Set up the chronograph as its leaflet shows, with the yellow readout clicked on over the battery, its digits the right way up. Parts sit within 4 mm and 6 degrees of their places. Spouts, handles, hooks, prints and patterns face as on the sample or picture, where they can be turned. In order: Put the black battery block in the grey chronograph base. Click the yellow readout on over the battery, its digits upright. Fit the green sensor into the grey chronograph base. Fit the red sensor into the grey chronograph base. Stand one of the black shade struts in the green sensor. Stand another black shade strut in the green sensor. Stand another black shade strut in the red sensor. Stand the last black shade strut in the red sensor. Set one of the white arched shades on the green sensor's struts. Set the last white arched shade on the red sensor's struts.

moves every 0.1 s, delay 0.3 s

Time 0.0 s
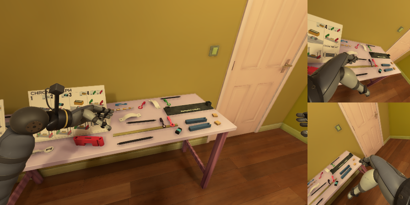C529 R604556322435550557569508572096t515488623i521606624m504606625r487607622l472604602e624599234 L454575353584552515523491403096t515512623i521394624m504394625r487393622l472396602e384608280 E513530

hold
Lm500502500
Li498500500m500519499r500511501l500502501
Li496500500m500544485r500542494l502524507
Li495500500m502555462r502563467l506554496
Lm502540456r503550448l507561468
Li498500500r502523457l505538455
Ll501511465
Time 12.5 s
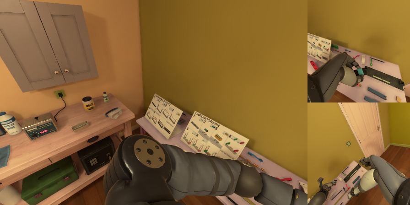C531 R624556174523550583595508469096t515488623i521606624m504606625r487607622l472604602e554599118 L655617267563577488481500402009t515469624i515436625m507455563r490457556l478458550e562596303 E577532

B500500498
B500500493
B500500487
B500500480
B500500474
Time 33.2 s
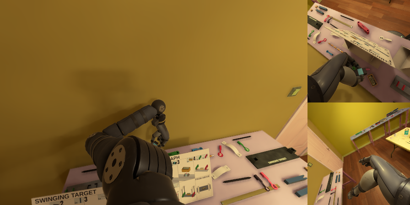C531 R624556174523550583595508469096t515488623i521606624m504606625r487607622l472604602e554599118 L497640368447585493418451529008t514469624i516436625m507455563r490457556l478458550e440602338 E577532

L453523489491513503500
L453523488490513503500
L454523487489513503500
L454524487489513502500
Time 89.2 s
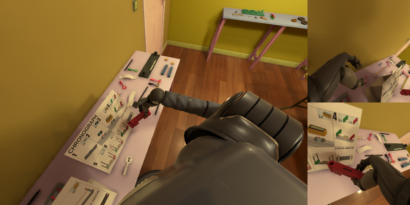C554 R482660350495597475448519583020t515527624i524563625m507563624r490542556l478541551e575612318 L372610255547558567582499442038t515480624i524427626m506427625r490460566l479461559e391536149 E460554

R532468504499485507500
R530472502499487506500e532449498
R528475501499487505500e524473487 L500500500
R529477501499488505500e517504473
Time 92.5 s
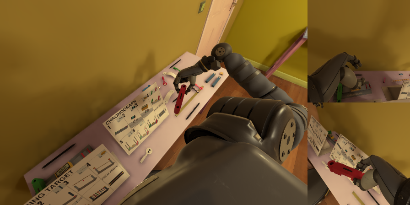C554 R532616353489594468406500533020t516527624i525562625m505562624r490543556l478541551e606589301 L372610254547558567582499442038t515480624i524427626m506427625r490460566l479461559e391536149 E460554

B500500583
B500500583
B500500583
B500500583
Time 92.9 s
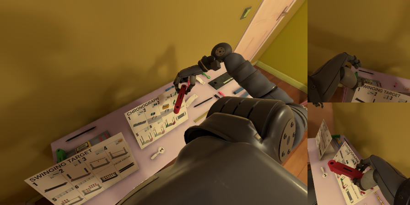C554 R532616353489594468406500533020t516527624i525562625m505562624r490543556l478541551e606589301 L372610254547558567582499442038t515480624i524427626m506427625r490460566l479461559e391535149 E460554

B500500582
B500500581
B500500578
B500500575
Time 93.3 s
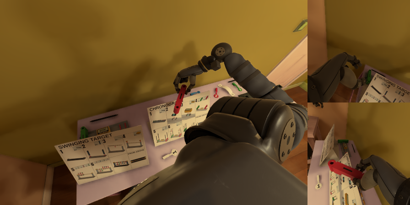C554 R532616353489594468406500533020t516527624i525562625m505562624r490543556l478541551e606589301 L372610254547558567582499442038t515480624i524427626m506427625r490460566l479461559e391535149 E460554

B500500572
B500500569
B500500565
B500500560
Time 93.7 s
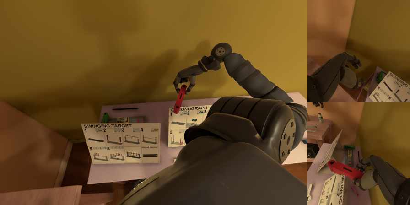C554 R532616353489594468406500533020t516527624i525562625m505562624r490543556l478541551e606589301 L372610254547558567582499442038t515480624i524427626m506427625r490460566l479461559e391535149 E460554

B500500555
B500500550
L501499501 B500500545
B500500539
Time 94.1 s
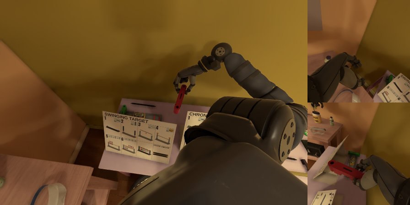C554 R532616353489594468406500533020t516527624i525562625m505562624r490543556l478541551e606589301 L372610254547558567582499443038t515480624i524427626m506427625r490460566l479461559e391535149 E460554

R501500500 B500500533
B500500526
Rt503536485m500484492 B500500520
L500500501 B500500513
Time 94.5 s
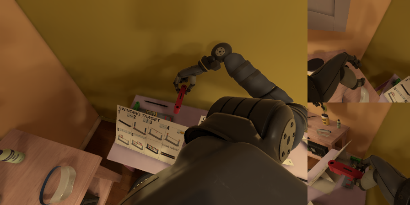C554 R532616353489594468406500533020t516527624i525562625m505562624r490543556l478541551e606589301 L372610254547558567582499442038t515480624i524427626m506427625r490460566l479461559e391535149 E460554

R501499500 B500500507
hold
hold
R499500501
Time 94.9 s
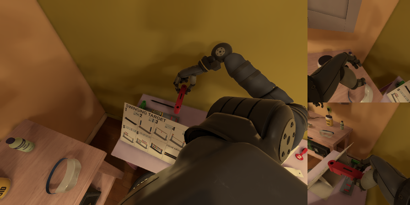C554 R532616353489594468406500533020t516527624i525562625m505562624r490543556l478541551e606589301 L372610255547558567582499442038t515480624i524427626m506427625r490460566l479461559e391536149 E460554

R495501505499499498500
R490504510499497495500
R486511514499496490500
R484519515499497487500
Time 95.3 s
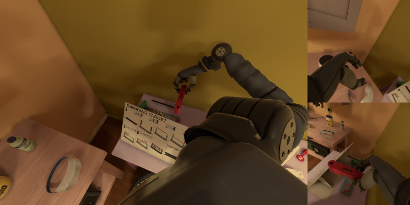C554 R531616353489594467406500533020t516527624i525562625m505562624r490543556l478541551e606589301 L372610255547558567582499442038t515480624i524427626m506427625r490460566l479461559e390536149 E460554

R486530513500499485500
R489540510501501486500
R496546507501502491500e491472525
R503549504501503496500
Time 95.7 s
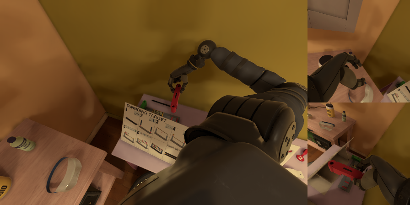C554 R526623359506594466405516528020t516527624i525562625m505562624r490543556l478541551e604580315 L372610255547558567582499443038t515480624i524427626m506427625r490460566l479461559e391536149 E460554

R508550502501503502500
R510549500500503507500
R513549498499502512500
R516547497499502514500
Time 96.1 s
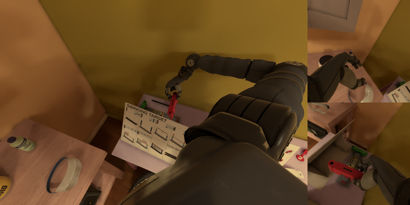C554 R526644362517592466409528531020t516527624i525562625m505562624r490543556l478541551e600569326 L372610255547558567582499443038t515480624i524427626m506427625r490460566l479461559e391536149 E460554

R516541497498502514500
R513533497498501513500
R508524498499500510500
R505516499499500506500
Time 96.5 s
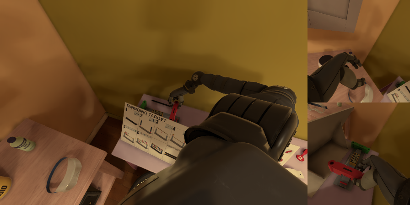C554 R531665361499593464407512534020t516527624i525562625m505562624r490543556l478541551e600586317 L372610255547558567582499442038t515480624i524427626m506427625r490460566l479461559e390536149 E460554

R503508499500500503500
R501503499
hold
hold
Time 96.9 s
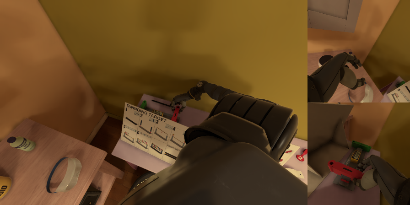C554 R534675360486591462406500534020t516527624i525562625m505562624r490543556l478541551e597598310 L372610255547558567582499442038t515480624i524427626m506427625r490460566l479461559e390536149 E460554

hold
hold
R500505500500498500500t502536485i496482493
R499511500500497500500
R499513500
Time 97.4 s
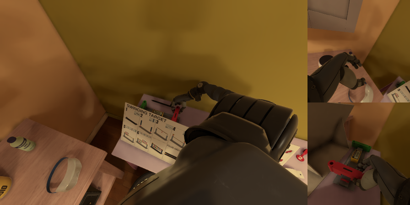C554 R534675360486591462406499534020t516527624i525562625m505562624r490543556l478541551e597598309 L372610255547558567582499442038t515480624i524427626m506427625r490460566l479461559e390536149 E460554

R499513500e494506503
R500512500
R500511500
R500510500
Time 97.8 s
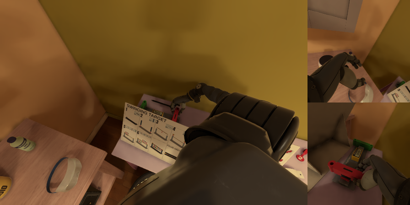C554 R534680360487592462405499532020t515527624i523562625m505562624r490543556l478541551e594601310 L372610255547558567582499443038t515480624i524427626m506427625r490460566l479461559e391536149 E460554

R500509500
R500506500
R500503500
hold
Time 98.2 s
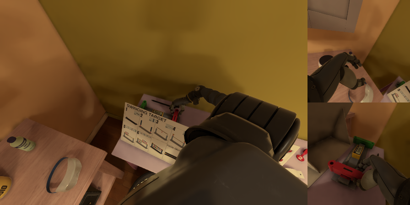C554 R534685360487591462405499532020t515527624i523562625m505562624r490543556l478541551e592604311 L372610255547558567582499442038t515480624i524427626m506427625r490460566l479461559e391536149 E460554

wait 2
Rt502527491i498486495m500487495
Rt500510498i499495499m500495499
Rt500499500i500501500m500501500
Rt500498500i500502500m500502500
R501501500t500498500i500503500m500503500
Rt500497500i500504500m500504500
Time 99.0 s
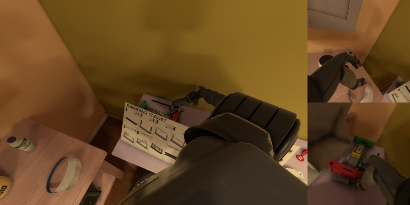C554 R534686360487592462405499532022t515526624i523563625m505562625r490543556l478541551e591605311 L372610255547558567582499442038t515480624i524427626m506427625r490460566l479461559e391536149 E460554

Rt500495500i500508500m500508500r500500503l500500503
Rt500496500m501507500r500499504l500499503
Rt500498500r500498507l501498506
Rl501499504
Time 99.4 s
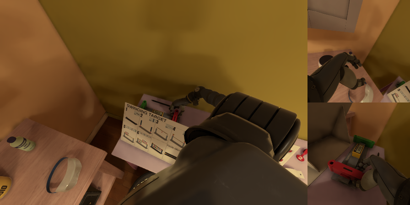C554 R534686360487592462405499532029t515523624i523567625m505567625r490543556l478541551e591605311 L372610255547558567582499442038t515480624i524427626m506427625r490460566l479461559e391536149 E460554

Rt500501500r500500503l500500503
Rr500500502l500500502
Rr500500502
hold
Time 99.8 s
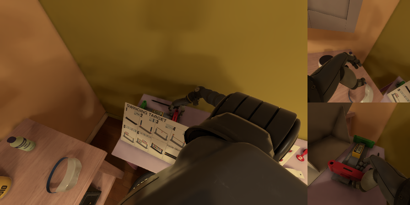C554 R534686360487591462405499532038t515520624i523573625m506573625r490541563l478540557e591605311 L372610255547558567582499442038t515480624i524427626m506427625r490460566l479461559e391536149 E460554

Rl501500501
Rr500499501
R500499500
R500498500499502500500
R500496500497505499500
R500494501495508498500
R500494501495511497500
R499494501495511497500
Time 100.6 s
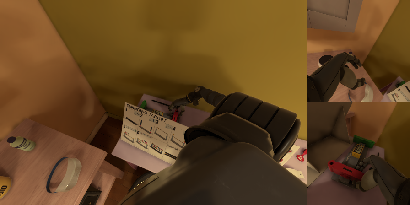C554 R534686360486591461406500533037t515521624i523573625m506573625r490540566l479540559e591604310 L372610255547558567582499442038t515480624i524427626m506427625r490460566l479461559e391536149 E460554

R499495501494511497500
R499496501495509498500
R500498500497505499500
R500498500499502499500
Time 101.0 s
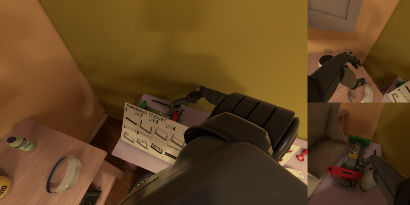C554 R534683360484589457411506546037t515521624i523573625m506573625r490540566l479540559e593602310 L372610255547558567582499442038t515480624i524427626m506427625r490460566l479461559e391536149 E460554

hold
hold
hold
Rt500499500i500502500
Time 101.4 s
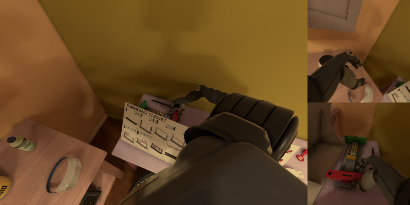C554 R533682360482587454416511553037t515521624i523573625m506573625r490540566l479540559e595600310 L372610255547558567582499442038t515480624i524427626m506427625r490460566l479461559e391536149 E460554

Rt500492501i499510502m500492496
Rt500481501i496521501m499479480
Rt500473500i494524500m500473461
Rt500475498i494521497m501481457
Ri495512497m501492471
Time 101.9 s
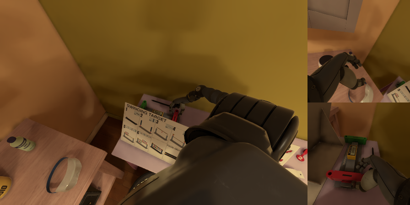C554 R533682360482587454416511553042t515516625i523580627m506567622r490540566l479540559e595600310 L372610255547558567582499442038t515480624i524427626m506427625r490460566l479461559e391536149 E460554

R500500500m501498491
Ri499502499m500500497
Rm500500498
hold
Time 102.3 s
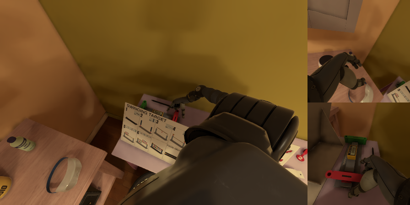C554 R533682360482587454416511553070t515489623i516604624m506544576r490540566l479540559e595600310 L372610255547558567582499442038t515480624i524427626m506427625r490460566l479461559e390536149 E460554

R500499500500501500500t500509501i500496501
R498496501498503499500t500516501i500489501
R496492502497506498500t500516498i500489500
R492492503495509496500t500512492
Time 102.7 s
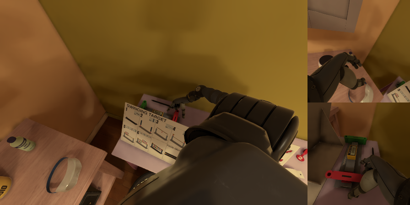C554 R533682360482587454416511554070t515488623i515603625m506544575r490540566l479540559e595600310 L372610255547558567582499442038t515480624i524427626m506427625r490460566l479461559e391536149 E460554

R490494504493512495500t501513483i500492489
R487495506492514494500i501488482
R486497506491514493500t501511490i501490484
R486498507492514493500t501511497i501491492e495492515
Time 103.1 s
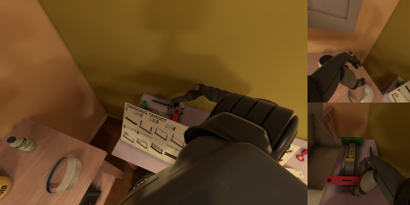C554 R531679361481585451423518561044t515508619i515590625m506544574r490540566l479540559e596598311 L372610255547558567582499442038t515480624i524427626m506427625r490460566l479461559e390536149 E460554

R486499507492514492500t501511499i501490498e494494515
R485499507492514492500i501491500
R485500506493514492500t500501498i501496498m500500499r500500499
R486500507493514491500t499495500i500497500m500500499r500501500
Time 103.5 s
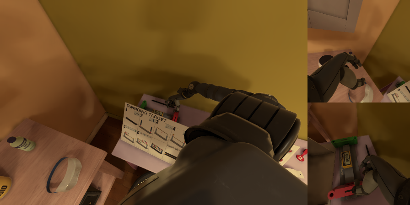C554 R525678364478580445441534573022t517522607i516575608m506544574r490540566l479540559e594595317 L372610255547558567582499442038t515480624i524427626m506427625r490460566l479461559e391536149 E460554

R485501508493514490500t500499500i500497500m500500501r500500501
R484501509494514489500t500502501i500497501m500500501r500500501
R484502509494514489500t501504500
R485502509495513489500t500502499i500497499r500500499
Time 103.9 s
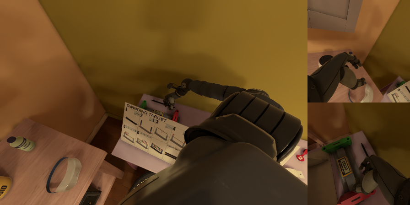C554 R518677367476577440462549578017t517524606i517568607m506544574r490540566l479540559e590595322 L372610255547558567582499443038t515480624i524427626m506427625r490460566l479461559e391536149 E460554

R485502509496513488500t501509497i502490496m500500497r500500497l500500498
R485502510497513487500t500501499i500498499m500500499r500500499l500499500
R485503511499512487500t501506498i501495498m500500498r500500498l500500499
R486504512501511486500t500497502i499506502m500500502r500500502l500500501
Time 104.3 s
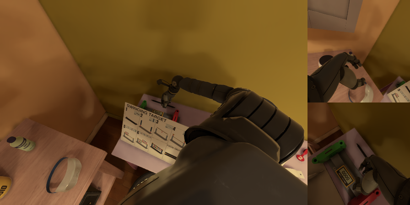C554 R511678371477576439488560579011t517528606i518564607m506543574r490540566l479540559e582599327 L372610255547558567582499443038t515480624i524427626m506427625r490460566l479461559e391536149 E460554

R488504512503510486500l500500501
R491504513506509486500i499505502
R494504513509507487500
R498503512512506488500
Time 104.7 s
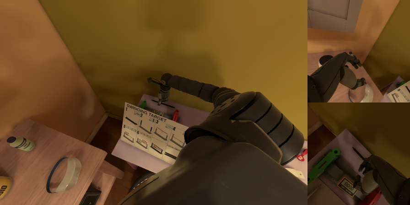C554 R505680376482580442515560578006t518531605i518562606m506543573r490540565l478539559e570603332 L372610255547558567582499443038t515480624i524427626m506427625r490460566l479461559e391536149 E460554

R502503511514504490500
R506504509516502493500
R509505508517501494500
R513505507518501496500
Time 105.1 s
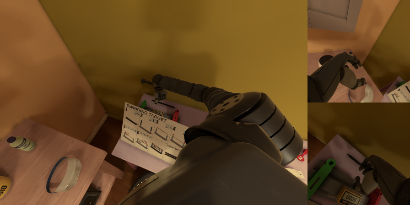C554 R504682383494591459535540584010t517529606i518565608m506543574r490540566l478539559e561606334 L372610255547558567582499443038t515480624i524427626m506427625r490460566l479461559e391536149 E460554

R514505506518500498500
R515507505516500499500
R513508504513500500500
R509507502509499500500
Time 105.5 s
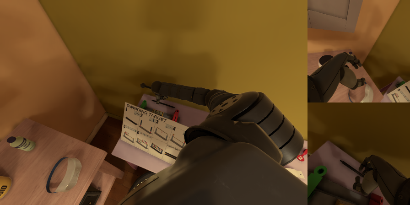C554 R509684387499598482538517591010t517529606i518565608m506543574r490540566l478539559e564607332 L372610255547558567582499442038t515480624i524427626m506427625r490460566l479461559e391536149 E460554

R505506501505499500500
R502505501502500500500
R500503501
hold
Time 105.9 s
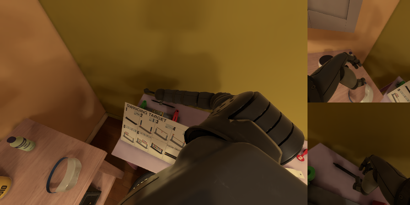C554 R513687389500600499537501593010t517529606i518565608m506543574r490540566l478539559e569608328 L372610255547558567582499442038t515480624i524427626m506427625r490460566l479461559e390536149 E460554

R500501500
hold
hold
hold
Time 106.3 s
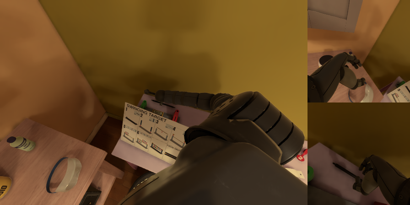C554 R514688389500600500538500593010t517529606i518565608m506543574r490540566l478539559e569608328 L372610255547558567582499442038t515480624i524427626m506427625r490460566l479461559e391536149 E460554

R497503501
R494508502e490503502
R493513502501500499500e487505501
R495516502
R497514501
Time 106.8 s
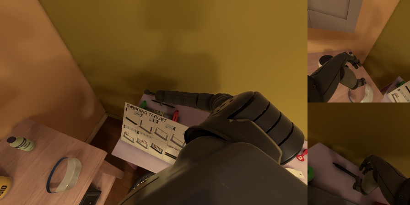C554 R513689389500600500538501593010t517529606i518565608m506543574r490540566l478539559e568609328 L372610255547558567582499442038t515480624i524427626m506427625r490460566l479461559e391536149 E460554

R499510501t500504500i500496500
R500507500t500505500i500495500
Ri501495500
R501501499i501495500
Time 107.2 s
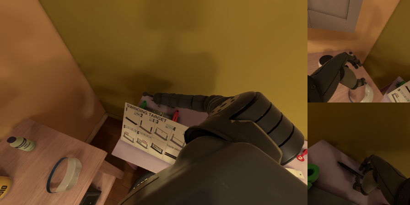C554 R511695390501600500538499593010t517529606i518565608m506543574r490540566l478539559e563611328 L372610255547558567582499443038t515480624i524427626m506427625r490460566l479461559e391536149 E460554

Ri501495500
R500501500t500501500i500495500
Rt500503500i500495500
Rt500500499i500499499r500500499
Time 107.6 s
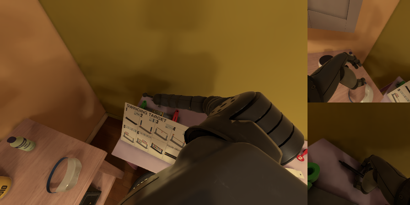C554 R511697390500600501538499593002t518534606i519559608m506543574r490540566l478539559e562612327 L372610255547558567582499442038t515480624i524427626m506427625r490460566l479461559e391536149 E460554

Rt501502498i501498498m500500497r500500497l501500498
R500498499t501503497i501497497
R500493500t500505498i500496499m500500497r500500497l501501497
R500487501m500500497r500500497
